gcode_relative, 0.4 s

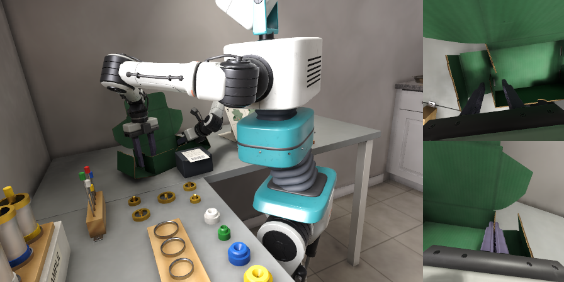R 558 -131 54, 87 -18 -46, -20 -98 -1, 2. L 536 107 53, -3 1 -100, -20 -98 0, 50. Base. Camera -226 771 441, 53 -79 -32, -84 -53 -9

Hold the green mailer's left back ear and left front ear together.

T1 G91 G1 X0.0 Y0.0 Z0.0 A0.0 B0.0 C0.0 S3.5
T2 G91 G1 X18.5 Y-3.9 Z0.2 A-3.4 B-15.8 C-0.3 S49.7
